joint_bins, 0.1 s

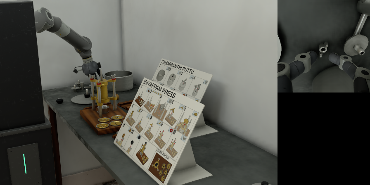R joints 33 81 -25 46 7 51 -37, 608 -572 808, 5 -26 -96, 90 -41 15, 23, tips 0 -26 175, 30 120 162, 0 21 177, -30 123 159. Torso joints 844. Base. Camera -1524 175 1437, 86 -42 -29, -44 -90 -3

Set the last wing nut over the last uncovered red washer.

128 128 128 128 128 128 128 19 128 128 128 128 129 127 128 129 129 128 129 127 128 128 128 128
